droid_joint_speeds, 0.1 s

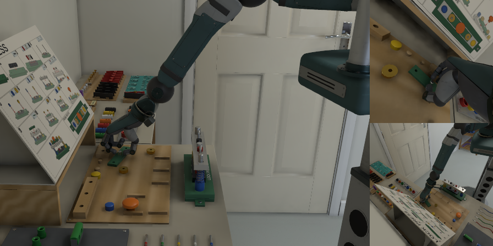R joints -63 77 71 -5 0, 351 612 6, 1 1 -100, 45 89 1, 9, tips 17 30 106, 18 64 108, 6 43 74. Torso joints 771. Base. Camera -768 759 558, 89 -27 -37, -28 -96 3

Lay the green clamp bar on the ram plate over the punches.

[0.00, -0.01, 0.01, -0.01, 0.00, 0.99, 0.000, 0.000, 0.000, 0.000, 0.000, 0.000, 0.000, 0.000, 0.000, 0.000, 0.000, 0.000, 0.00]
